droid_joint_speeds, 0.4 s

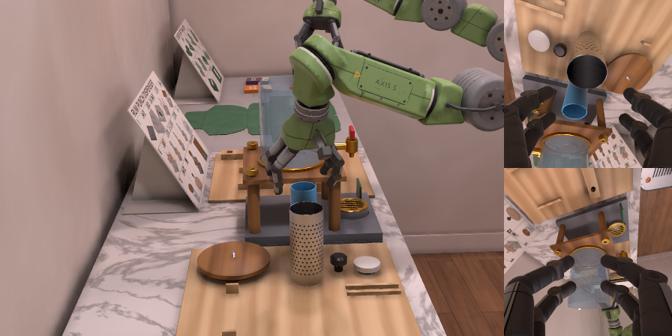R joints 15 37 64 14 101 -150 -108, 639 -196 339, 9 57 -82, -99 15 0, 31, tips 19 -24 146, 18 23 146, -18 24 146, -18 -24 147. L joints 19 22 58 33 76 -141 -112, 622 295 216, 15 -31 -94, 91 42 0, 85, tips 19 51 147, 18 -50 146, -18 -50 147, -18 50 147. Torso joints 831. Base. Camera 483 1518 697, 18 -92 -35, -98 -17 -4

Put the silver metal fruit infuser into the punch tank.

[0.00, 0.00, 0.00, 0.00, 0.00, 0.00, 0.00, 0.75, 0.000, 0.000, 0.000, 0.000, 0.000, 0.000, 0.000, 0.000, 0.000, 0.000, 0.000, 0.000, -0.01, -0.06, -0.13, 0.12, -0.11, 0.14, -0.13, 0.32, 0.000, 0.000, 0.000, 0.000, 0.000, 0.000, 0.000, 0.000, 0.000, 0.000, 0.000, 0.000, 0.000, 0.000, 0.000, 0.000]
